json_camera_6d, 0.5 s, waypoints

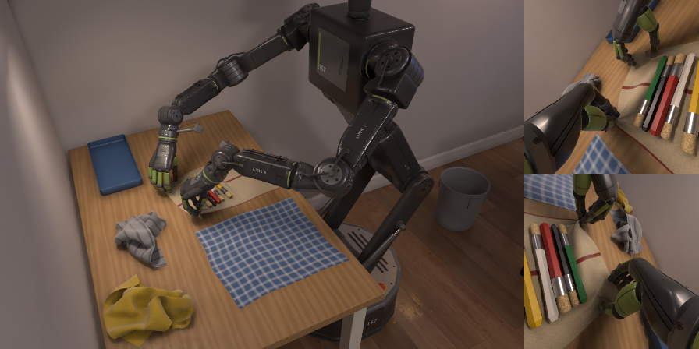R -298 29 1424, 4 79 61, -25 60 -76, 44, tips 15 17 125, 21 76 126, 4 76 125, -13 77 122, -27 79 109. L -194 99 1303, 3 79 61, 100 1 -6, 0, tips 11 -42 125, 22 -47 125, 1 -50 126, -12 -47 122, -28 -49 109. Base. Camera 1672, -4 -80 -60
{"right": {"position": [-0.298, 0.029, 1.424], "rotation": [0.968, 0.122, -0.218, -0.247, 0.603, -0.759], "gripper": 0.044, "thumb": [0.015, 0.017, 0.125], "index": [0.021, 0.076, 0.126], "middle": [0.004, 0.076, 0.125], "ring": [-0.013, 0.077, 0.122], "little": [-0.027, 0.079, 0.109]}, "left": {"position": [-0.194, 0.099, 1.303], "rotation": [0.058, -0.611, 0.790, 0.998, 0.014, -0.063], "gripper": 0.000, "thumb": [0.011, -0.042, 0.125], "index": [0.022, -0.047, 0.125], "middle": [0.001, -0.050, 0.126], "ring": [-0.012, -0.047, 0.122], "little": [-0.028, -0.049, 0.109]}, "base": [0.000, 0.000, 0.000]}

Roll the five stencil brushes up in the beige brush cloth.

{"right": {"position": [-0.297, 0.037, 1.430], "rotation": [0.968, 0.122, -0.219, -0.247, 0.603, -0.758], "gripper": 0.044, "thumb": [0.015, 0.017, 0.125], "index": [0.021, 0.076, 0.126], "middle": [0.004, 0.076, 0.125], "ring": [-0.013, 0.077, 0.121], "little": [-0.028, 0.078, 0.109]}, "left": {"position": [-0.194, 0.099, 1.302], "rotation": [0.058, -0.611, 0.790, 0.998, 0.014, -0.062], "gripper": 0.000, "thumb": [0.019, -0.078, 0.106], "index": [0.018, -0.030, 0.116], "middle": [0.005, -0.039, 0.120], "ring": [-0.012, -0.047, 0.122], "little": [-0.028, -0.050, 0.109]}, "base": [0.000, 0.000, 0.000]}
